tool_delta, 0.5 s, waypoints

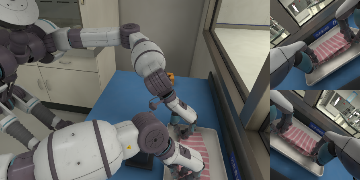R 152 556 300, 1 100 0, 99 -1 -14, 0, tips 23 41 153, 33 61 155, 9 61 155. L 190 562 486, 0 100 0, -96 0 27, 0, tips 24 -53 151, 33 -71 154, 8 -66 153. Base. Camera 1411, 0 57 82, 100 0 0

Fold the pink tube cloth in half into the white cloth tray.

R500499500501500500501t499509498i500498500m500499498 L500502500498500500500t499500500i500499500m500498500 B500500500
